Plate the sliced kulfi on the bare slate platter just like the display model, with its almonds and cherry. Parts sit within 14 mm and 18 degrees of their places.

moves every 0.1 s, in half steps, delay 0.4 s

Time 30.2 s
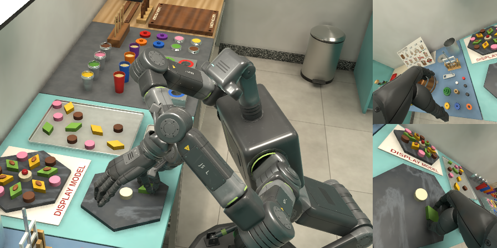C537 R491779537500600500422500563017t515523624i515566626m506544569r491541561l478540555e489701590 L479712463500600500597500523096t515512623i521394624m504394625r487393622l472396602e558707434

R497458508500502500500i500511500m500499503
R481450538500512500500t500496500m500500504r500499503
R465456572500522500500m500500504r499500502l500500502
R452474595500526500500r499500502
R449490602500526500500r500500502e499484589
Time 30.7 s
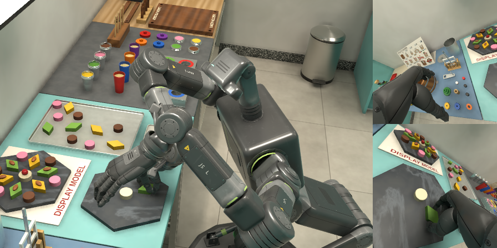C537 R491778537500600500422500563023t515519624i515570626m506544569r491541561l478540555e489701590 L479712463500600500597500523096t515512623i521394624m504394625r487393622l472396602e558707434

R446498606500528500500l500499501e511476586
R446496606500528500500e511486588
R448498606500528500500e505504589
R449498604502528500500l501499501
R449500602502528500500
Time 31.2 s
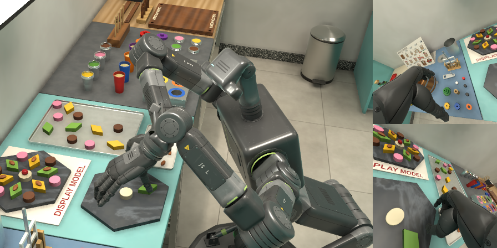C537 R482770555500600500434501575032t515515624i515579626m506543574r490540565l478540558e488696608 L479712463500600500597500523096t515512623i521394624m504394625r487393622l472396602e558707434

R452504595502528500500
R462512576500528502500
R473520551500524502500
R487520527502516500500
R497512510
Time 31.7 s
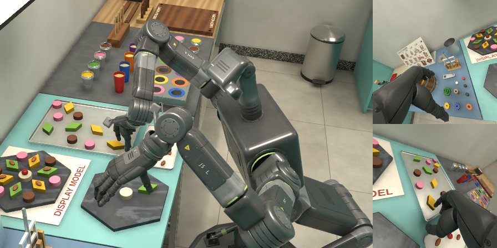C537 R468770581501600500455501589032t515515624i515579626m506543574r490540566l479539560e491696632 L479712463500600500597500523096t515512623i521394624m504394625r487393622l472396602e558707434

hold
hold
hold
hold
hold
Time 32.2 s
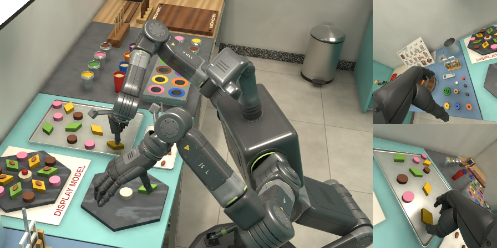C537 R462774593501600500471500596032t515515624i515579626m506543574r490540566l479539560e490701639 L479712463500600500597500523096t515512623i521394624m504394625r487393622l472396602e558707434

hold
R500500500
Re501496496
R502498500
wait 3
R502518502t500505500i500495500
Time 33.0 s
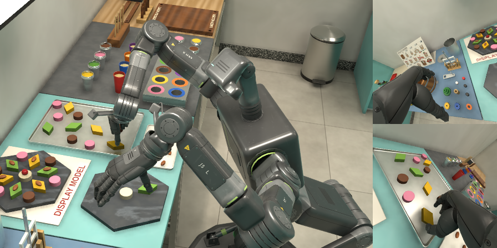C537 R462774593500600500471500596032t515515624i515579626m506543574r490540566l479539560e490701639 L479712463500600500597500523096t515512623i521394624m504394625r487393622l472396602e558707434

R502534502
R502538502t500505500i500495500
R502526500t500504500i500494500
R502514500t500504500i500494500
Rt500504500i500494500
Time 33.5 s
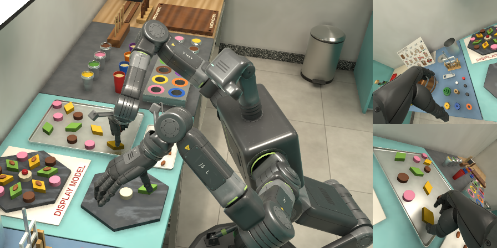C537 R462777593500600500471500596029t515517624i515577626m506543574r490540566l479539560e490701639 L479712463500600500597500523096t515512623i521394624m504394625r487393622l472396602e558707434

Rt500504500i500494500
R502494502498498500500t499500500i500498500
R502476502t500504499i500495498m500500499r500500499l500500499
R501456494500496502500m500500497r500500497l500500498
R500444468500490502500t500507499i500494499l500500497
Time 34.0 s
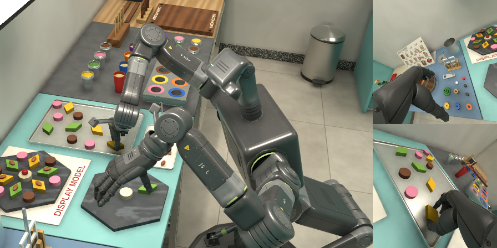C537 R462782593500600500471500596019t515522625i515569626m506543574r490540566l479539560e488704638 L479712463500600500597500523096t515512623i521394624m504394625r487393622l472396602e558707434

R498444435500480500500m500500497r500500497e500472450
R497462409500476500500m500500497l500501498e493476425
R497482395500474500500t501505499r499501498e487488410
R498496389500476500500e484502405
R498498389500476500500e488506406
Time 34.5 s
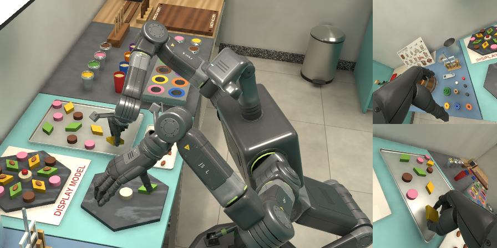C537 R462773589500600499465500594018t515523624i515567625m507543571r490540563l479539557e490701637 L479712463500600500597500523096t515512623i521394624m504394625r487393622l472396602e558707434

R498498389498474500500e494508406
R498498391498474500500
R496498391498476502500
R496500391498476502500
R497506395500474502500
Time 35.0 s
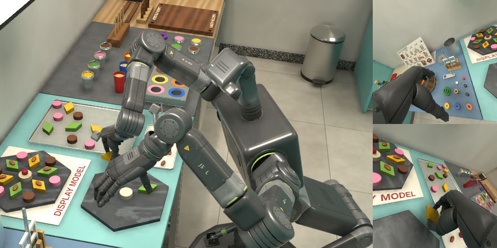C537 R460770561501600501445500584017t515524624i515567626m507543569r490541561l478540556e487698615 L479712463500600500597500523096t515512623i521394624m504394625r487393622l472396602e558707434

R500518407500476500500e499544429
R500530437498480500500e485558456 Le496504499
R498542469498486500500e480558483
R499530492e484542496
R502516500e488532500
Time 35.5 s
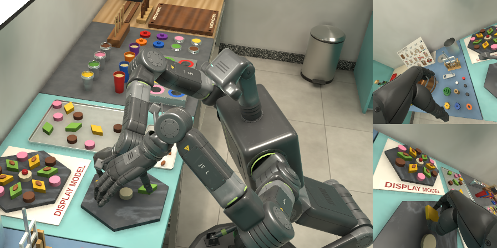C537 R459771532500600501428500569016t515524624i515567626m507543569r490541561l478540556e488702592 L479712463500600500597500523096t515512623i521394624m504394625r487393622l472396602e558707434

hold
hold
R499498504
hold
hold
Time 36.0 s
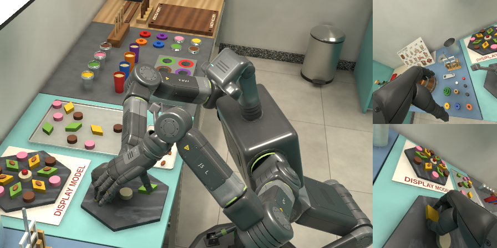C537 R459778525501600500423500563016t515524624i515566626m507543569r490541561l478540556e485713586 L479712463500600500597500523096t515512623i521394624m504394625r487393622l472396602e558707434

hold
R502502502t499503500i500497499l500500499
R502504502t500501500i500499500l500500499e494518497
Rt500499500i500501500l500500501
R502500502i500502500l500500501
Rt500498500i500502500
R502494502t500497500i500503500
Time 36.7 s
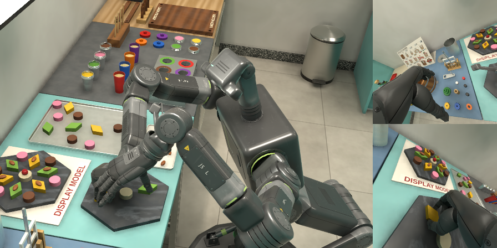C537 R459779526501600500423500563016t515524624i515566626m507543569r490541561l478540556e484714587 L479712463500600500597500523096t515512623i521394624m504394625r487393622l472396602e558708434

R502478502t500494500i500507500m500500501r500500501e500500502
R499458508t500492500i500510500m500500502r500500502l501500501
R487452539500498502500t500494500l501500502e497474538
R473456571500494502500t500498500m500500504r500500502e493464568
R462474596500494500500r500500502l500500502
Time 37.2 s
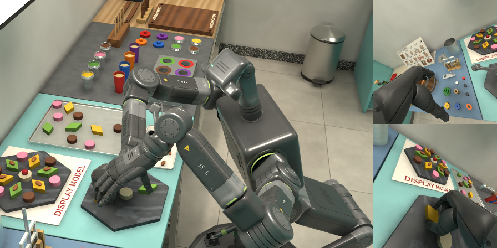C537 R459779526501600500423500563021t515521624i515570626m507543569r490541561l478540556e484716587 L479712463500600500597500523096t515512623i521394624m504394625r487393622l472396602e558708434

R456488607500494498500r500500502
R456496609500494500500
R458498608500494500500r500499501l501499501
R458498606500492500500
R456498609500492500500m500500501
